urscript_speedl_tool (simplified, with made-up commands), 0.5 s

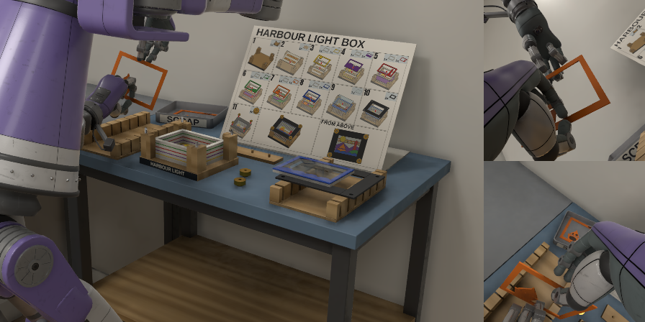R -221 293 1538, -31 93 -17, 31 27 91, 16, tips 15 31 124, 24 62 125, 7 62 126, -10 41 66. L -250 389 1519, 30 33 90, -31 92 -24, 0, tips 17 -34 107, 19 -53 109, 7 -46 63, -11 -43 55. Base. Camera 503, 1 34 94, 100 -2 0

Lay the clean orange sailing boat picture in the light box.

right: speedl(in_tool([-0.146, 0.004, -0.067, -0.10, 0.02, 0.05]), a=5)
right: rq_move(212)
right: set_thumb([0.000, 0.000, 0.000])
right: set_index([0.000, 0.000, 0.000])
right: set_middle([0.000, 0.000, 0.000])
right: set_ring([0.000, 0.000, 0.000])
left: speedl(in_tool([0.000, -0.014, 0.020, -0.09, 0.02, 0.00]), a=5)
left: rq_move(255)
left: set_thumb([0.000, 0.000, 0.000])
left: set_index([0.000, 0.000, 0.000])
left: set_middle([0.000, 0.000, 0.000])
left: set_ring([0.000, 0.000, 0.000])
set_base([0.000, 0.000, 0.000])
